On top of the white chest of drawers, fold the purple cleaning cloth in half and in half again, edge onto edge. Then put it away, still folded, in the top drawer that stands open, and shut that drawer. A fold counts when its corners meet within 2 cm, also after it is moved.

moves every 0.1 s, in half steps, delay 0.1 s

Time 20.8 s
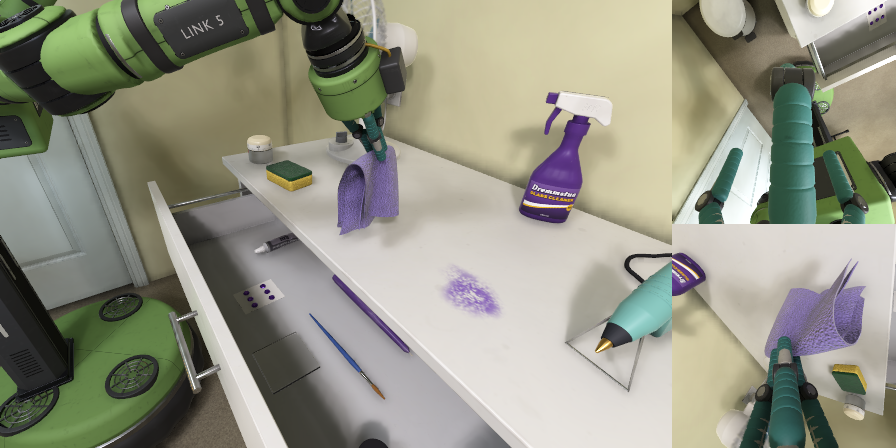C531 R512540363541583538439556444006e422512348 L411490474500600500554500416102e351468484

hold
hold
hold
hold
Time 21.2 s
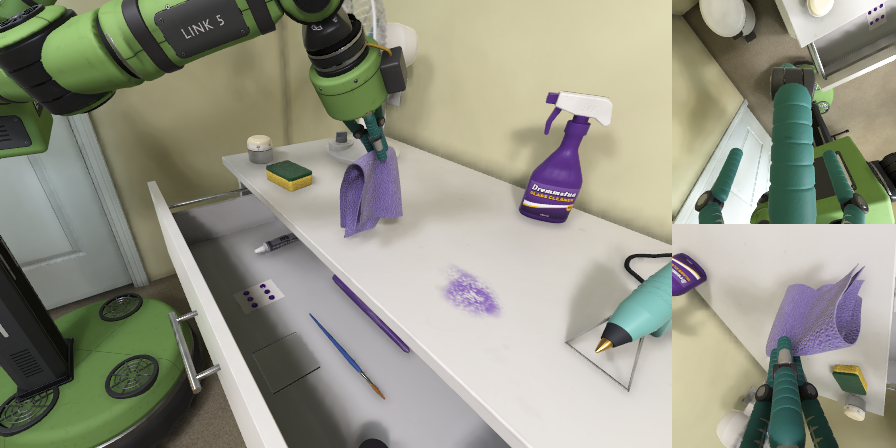C531 R512540363541583538439556444006e422512348 L411490474500600500554500416102e351468484

hold
hold
hold
hold
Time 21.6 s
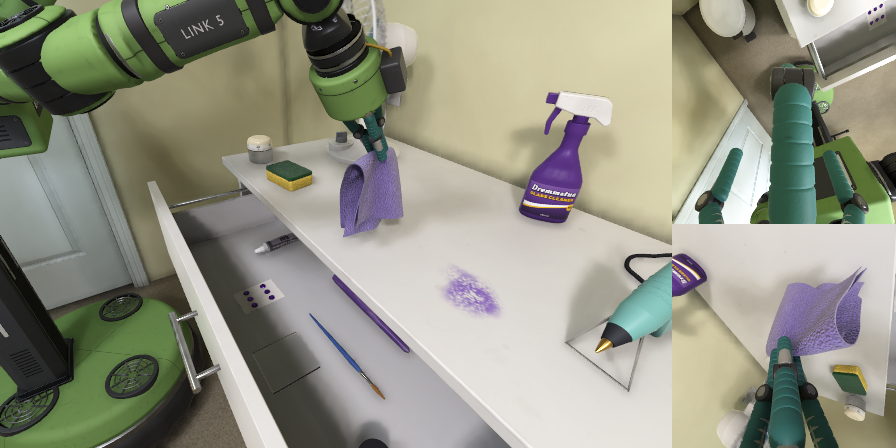C531 R512540363541583538439556444006e422512348 L411490474500600500554500416102e351468484

hold
hold
hold
hold
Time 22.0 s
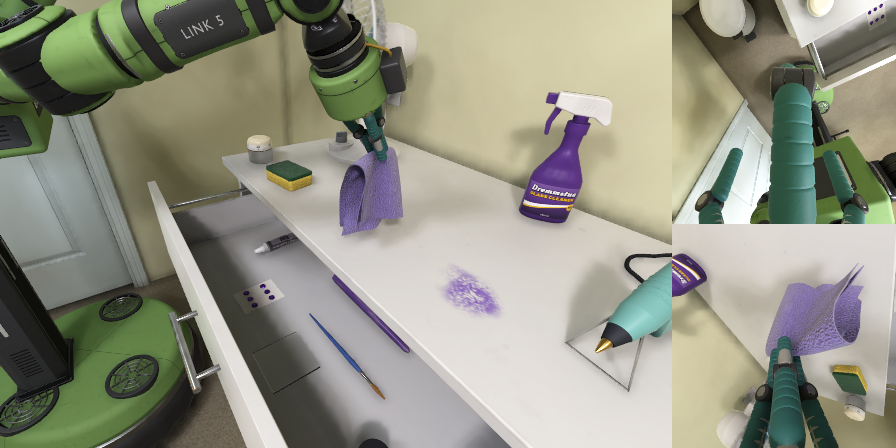C531 R512540363541583538439556444006e422512348 L411490474500600500554500416102e351468484

hold
hold
hold
hold
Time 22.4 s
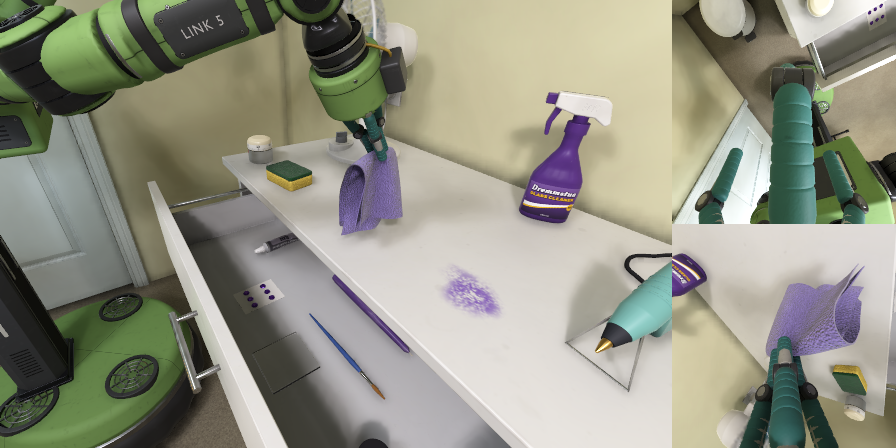C531 R512540363541583538439556444006e422512348 L411490474500600500554500416102e351468484

R496510505491500490500
R492520510481500482500
R484530513471500474500
R483532517468500471500
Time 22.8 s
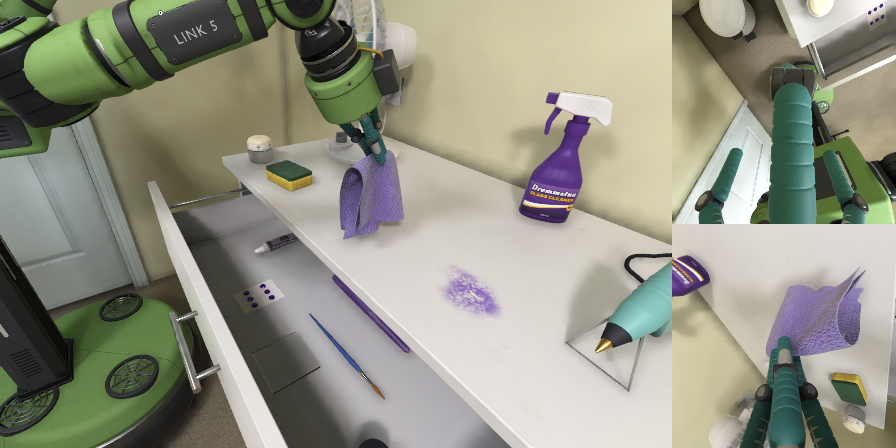C531 R511542364546583532442556440006e419515343 L412490474500600500554500416102e351468484

R476540525466500470500
R470548536467498468500
R460558545468498471500
R453566551470498472500
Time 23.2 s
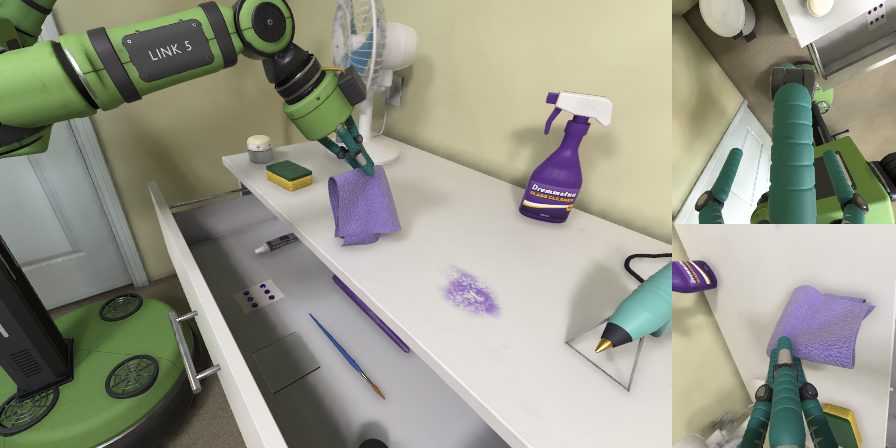C531 R507549368561578515452552429006e411519332 L411490474500600500554500416102e352468484

R449570556475498476500
R451570556480498480500
R455568552483500483500
R459566547486500486500
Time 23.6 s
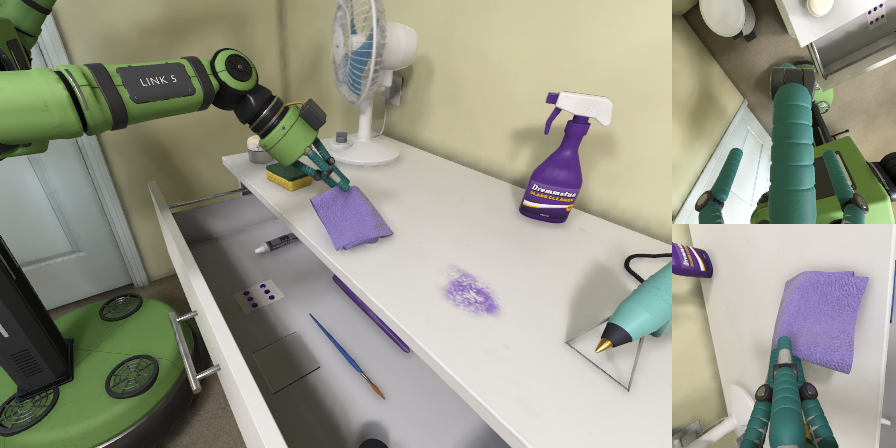C531 R500559376571570505459547422006e406521327 L411490474500600500554500416102e352468484

R464560538490500492500
R472552530495500496517
R482534519
R490518509498500499527
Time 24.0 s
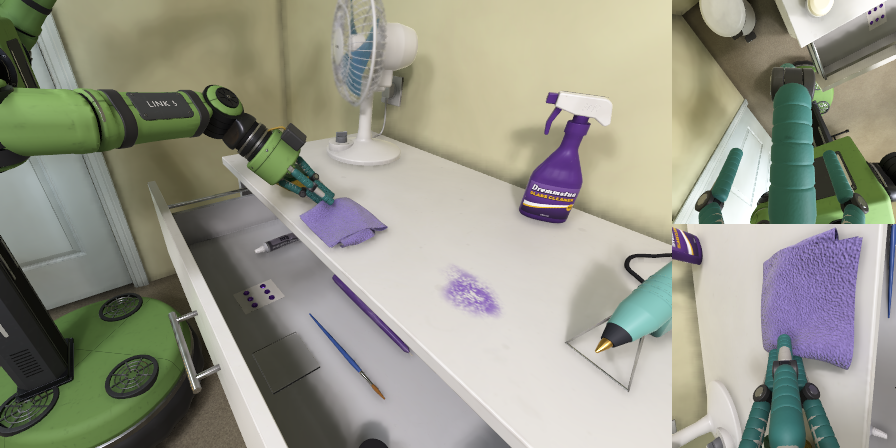C531 R494570383575566501462544419010e407523328 L411490474500600500554500416102e352468484

R493496506503500503500
R489488511510498512512
R489474511520500520500
R493462508529500526500
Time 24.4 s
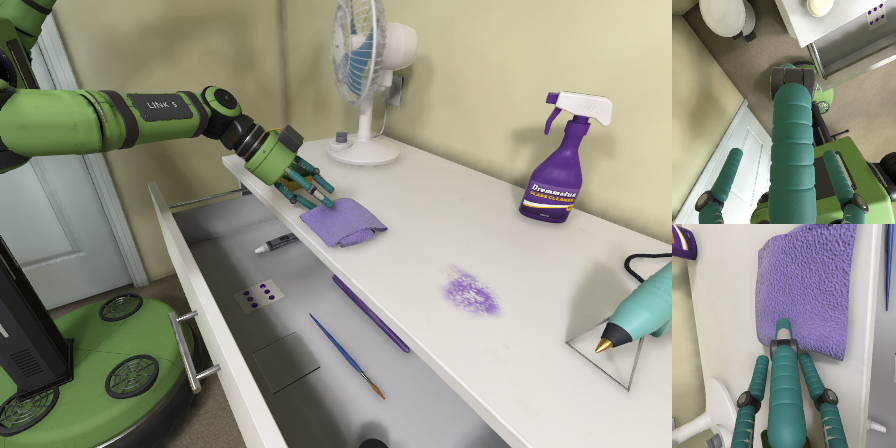C531 R491571385573568503461545420043e408523329 L411490474500600500554500416102e351468484

R499462502526500522500
hold
hold
R500500500
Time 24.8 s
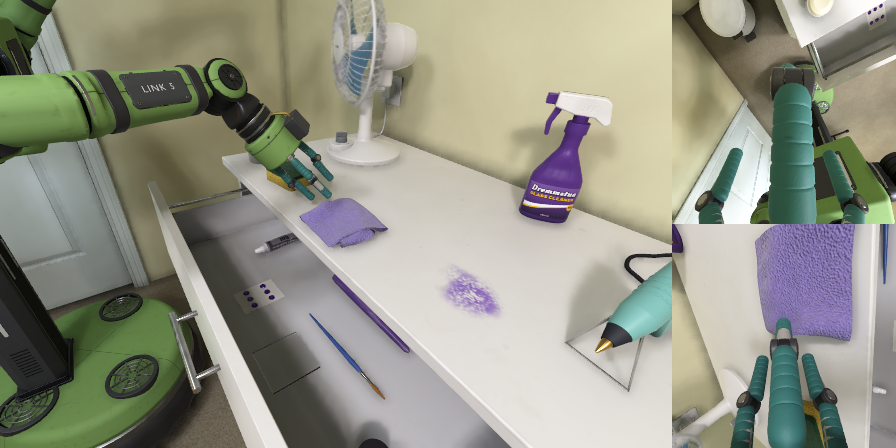C531 R491565386565575512455551426044e406522327 L411490474500600500554500416102e351468484

R500498500500500500500
hold
hold
R501496496498498499500
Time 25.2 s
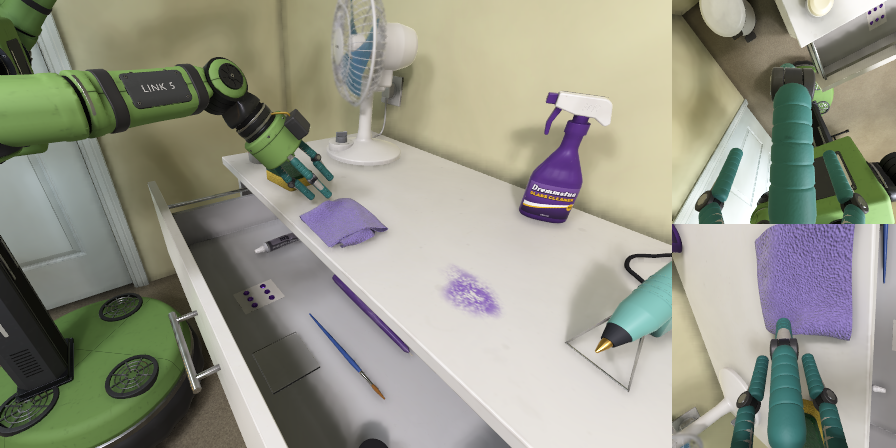C531 R491565386565575512455551426044e406522327 L411490474500600500554500416102e351468484

R505476474485480490500
R508454450470462482500
R513450430460448476500
R518462428457442473500
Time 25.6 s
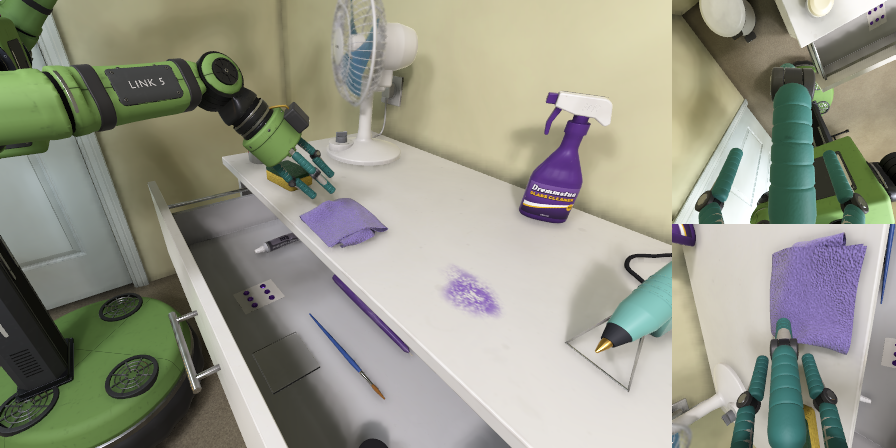C531 R492561381568572513469545416044e404521325 L412490474500600500554500416102e351468484

R524486430455442472500
R525500433455440472500
R527508433454442474500e468500477
R525510433454442474500e473502481
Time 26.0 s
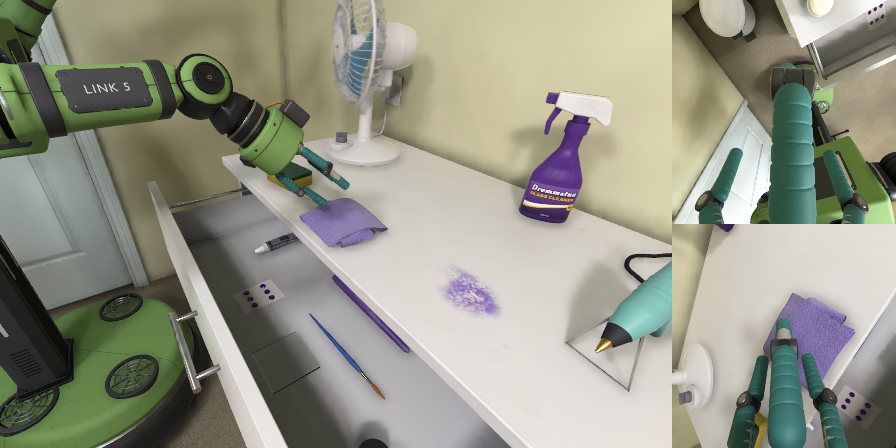C531 R496558369573565520506522403044e396519320 L411490474500600500554500416102e351468484

R526508435455442472500e479504488
R524510434455442472500e486502493
R525510439457444473500
R522508440458448476500
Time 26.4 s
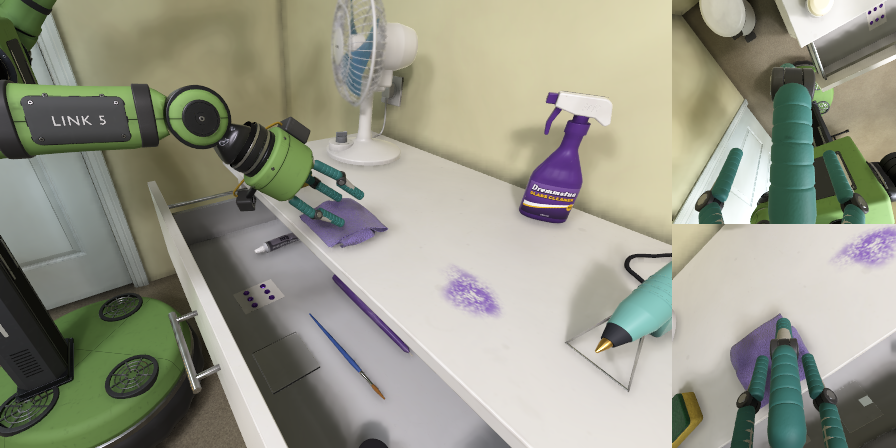C531 R500559357575560529541493409044e392520317 L411490474500600500554500416102e352468484

R522508442460448476500
R522508442460448476500
R522510442458446476500
R524512441456444475500
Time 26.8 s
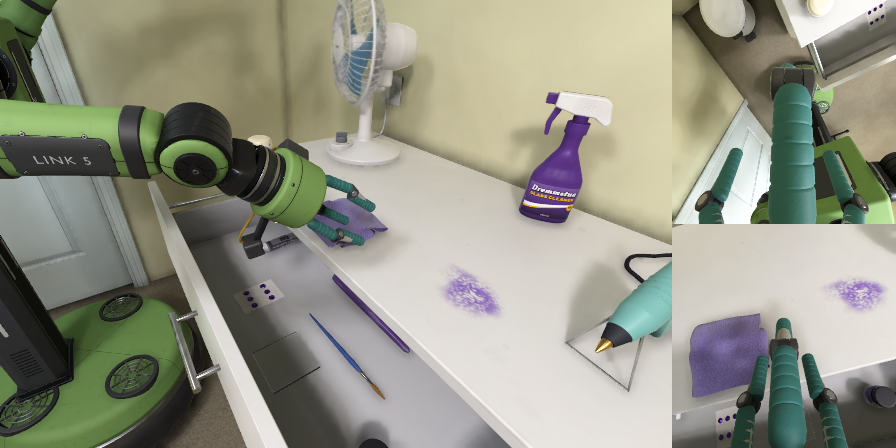C531 R504561347573558537563466430044e393521318 L411490474500600500554500416102e352468484

R521508448460450476500
R514504467474466484500
hold
R501500496497496497500
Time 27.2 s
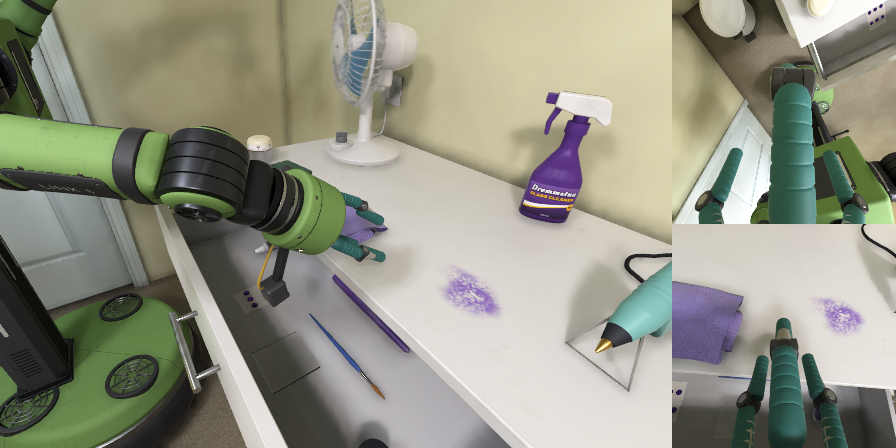C531 R507562339569558544573446457044e399522321 L412490474500600500554500416102e352468484

hold
hold
hold
R489494517514520507500
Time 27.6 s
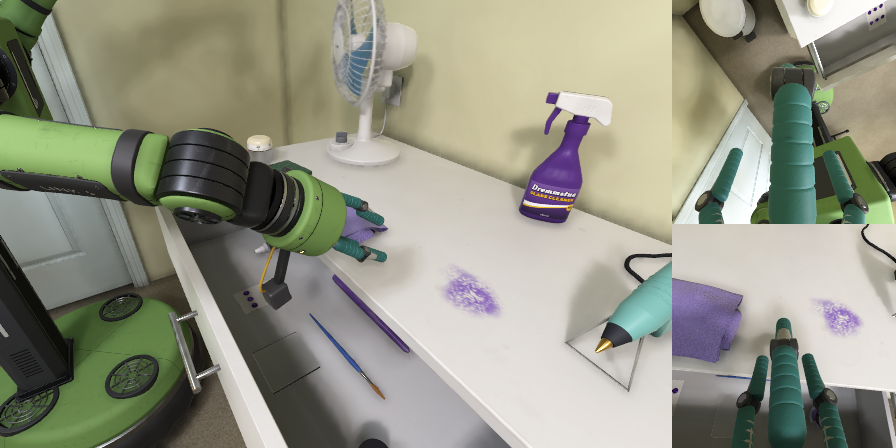C531 R507562338569557544573445458044e399522322 L411490474500600500554500416102e352468484

R481484534529540515500
R474476548542554520500
R475474548542556520500
R477478549542554520500e474472488
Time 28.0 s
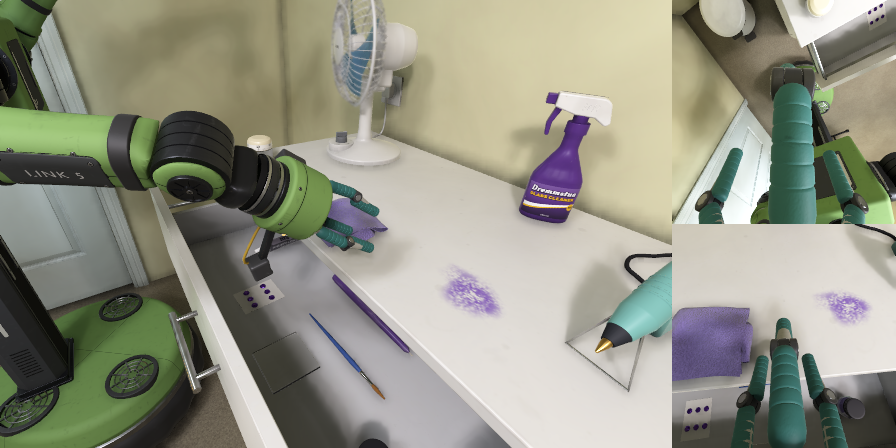C531 R504560344573557538565459435044e394521318 L411490474500600500554500416102e352468484

R481484551540550519500 Le497498501
R482488553540550519500
R483492558540550519500
R485492558540552519500
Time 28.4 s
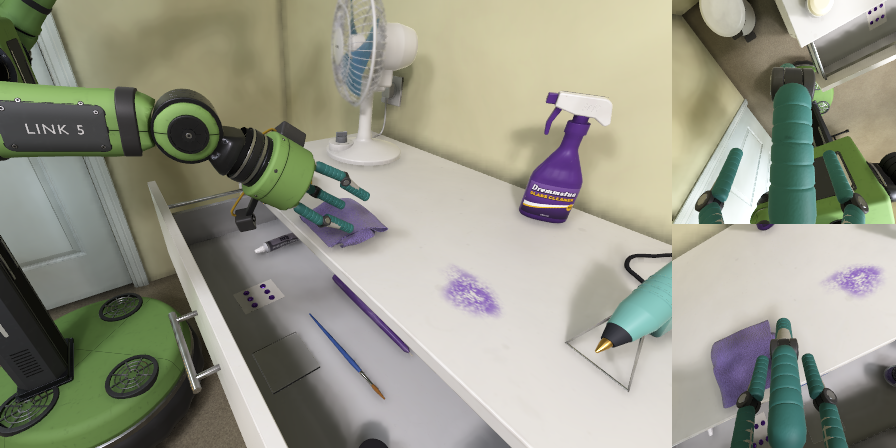C531 R501557353577558528544484412044e390518316 L411490474500600500554500416102e351468484

R487496563542554520500
R487498570545558521500
R488500577547562522500
R488500579547564522500
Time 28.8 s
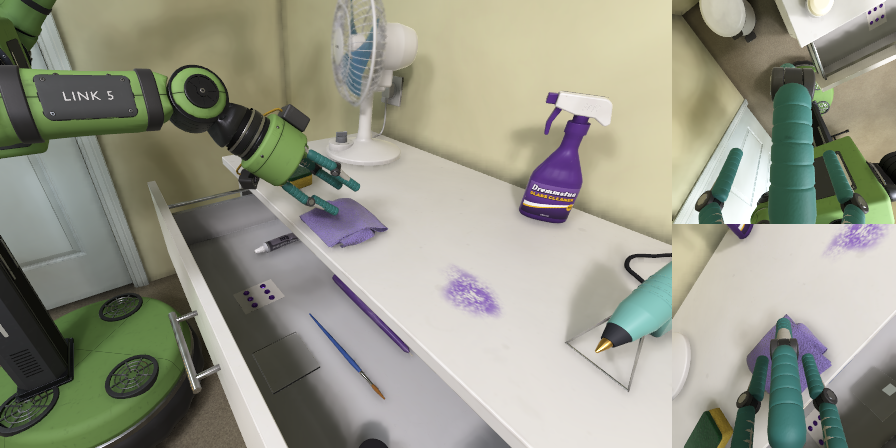C531 R498557362577561519518507402044e393518318 L411490474500600500554500416102e351468484

R487502581547562522500
R487504581547562522500
R490518573547560522500
R495534564545560523500
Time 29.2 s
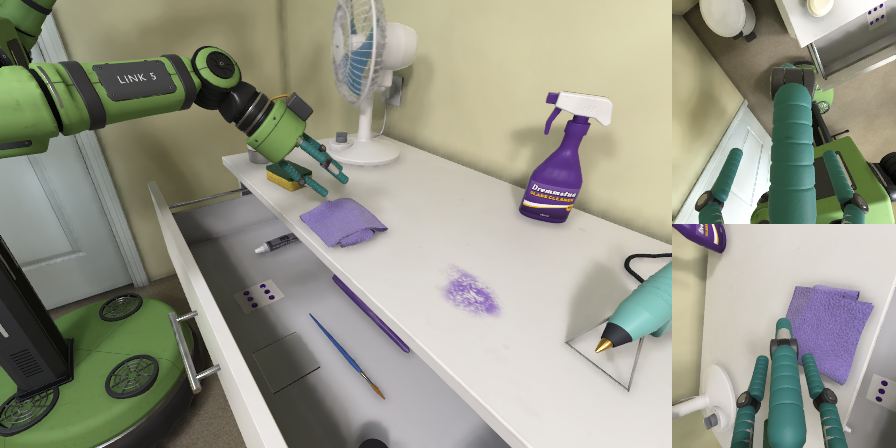C531 R496557376574567509480535408044e402521324 L411490474500600500554500416102e351468484

R499536542534546517500
R502524524520526510500
hold
hold
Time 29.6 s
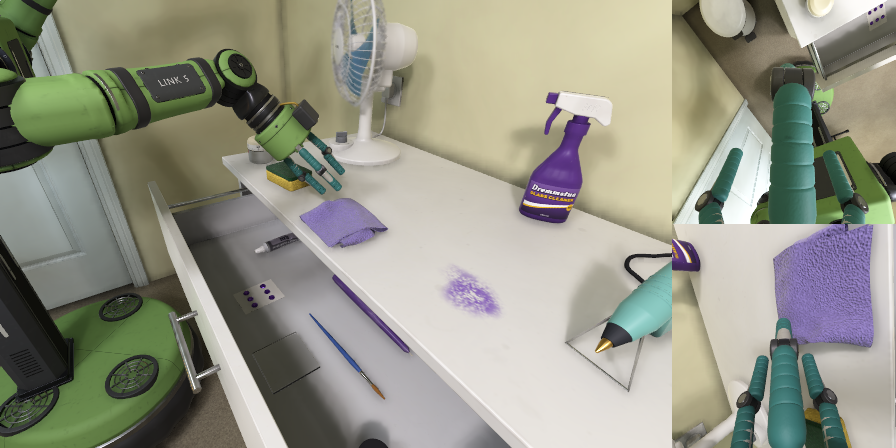C531 R496562385568573503451549428044e410523331 L412490474500600500554500416102e351468484

hold
R497522503
R495542509
R495552509
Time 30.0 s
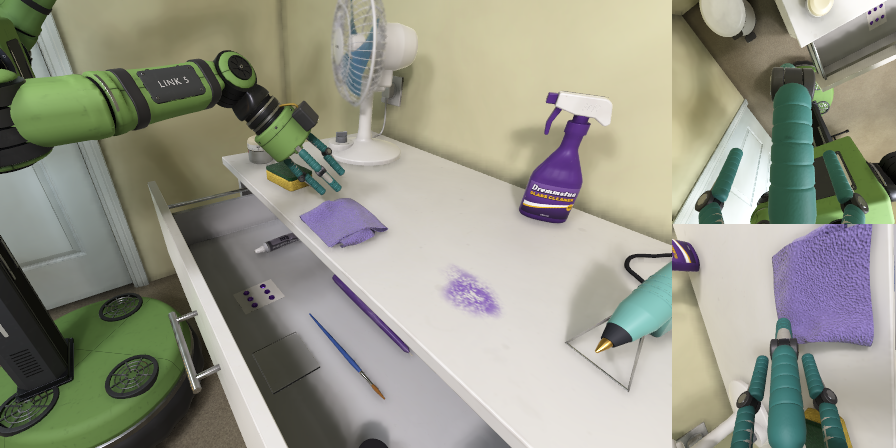C531 R496563386568573503451550429044e410523331 L411490474500600500554500416102e351468484

R498542506500500500489
R499528497
R498520493500500500479
R500514489
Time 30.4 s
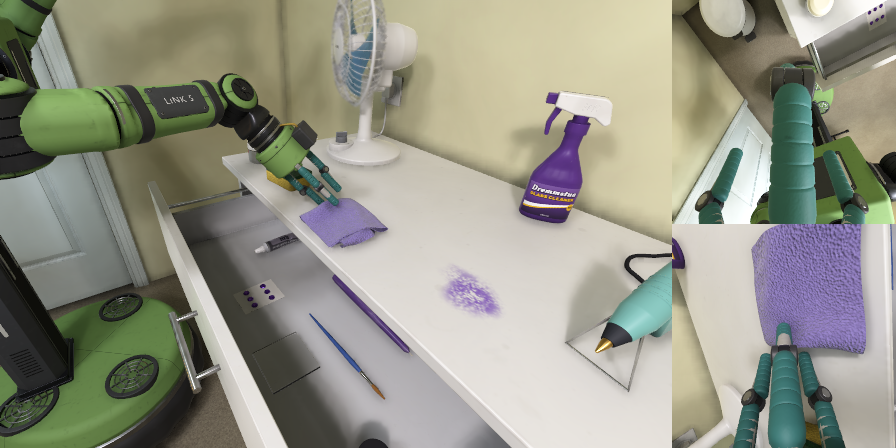C531 R495570386568573503451549428027e411525332 L411490474500600500554500416102e351468484

R500512489500500500490
R500510487
R500510489500500500487
R500510489
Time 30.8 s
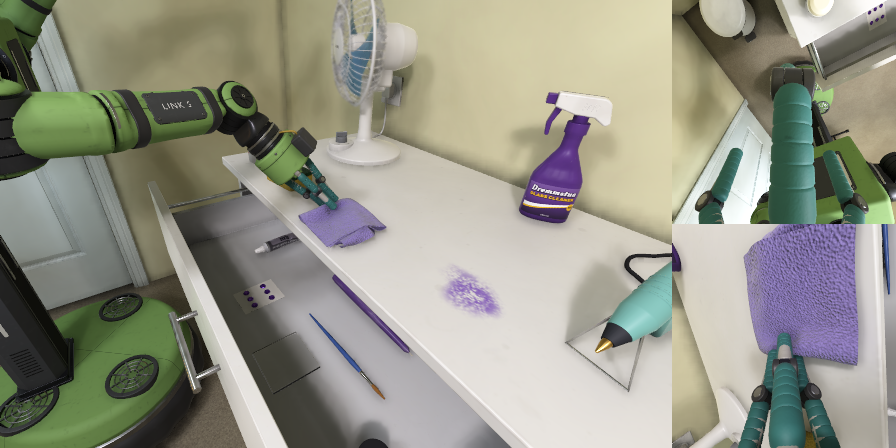C531 R495573384568573503451549428010e410525331 L411490474500600500554500416102e351468484

R498508493
hold
R499502497
hold
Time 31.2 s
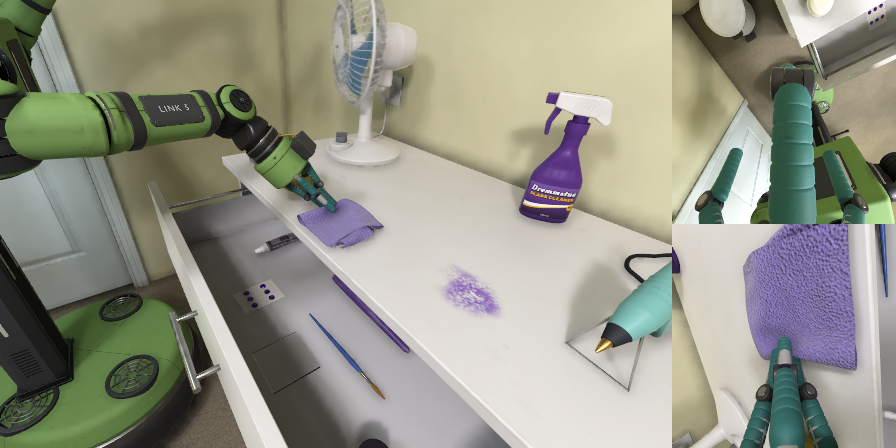C531 R495573383569573503451550428004e409525330 L411490474500600500554500416102e351468484

hold
R501484498501500503500
R503464499505500504500
R508440495513500511500
R510426491522500517500
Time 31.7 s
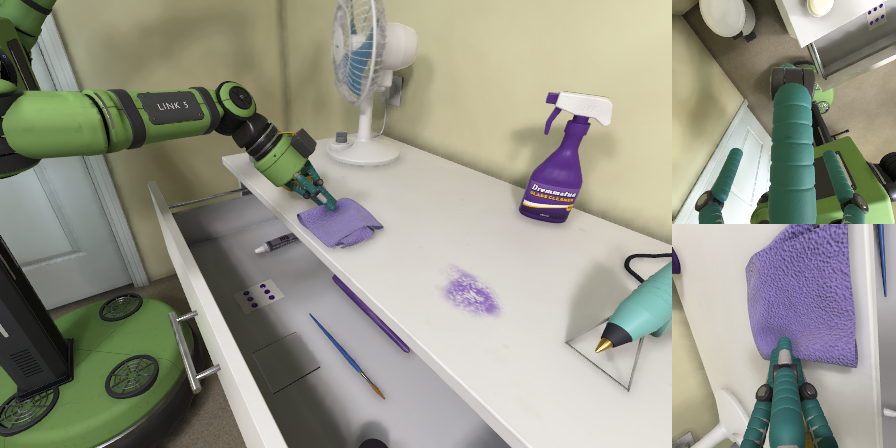C531 R495572383568573504450549429004e409524330 L411490474500600500554500416102e351468484

R512418490528500521500
R512418490531500525500
R514414490533500525500
R514408492533500525500
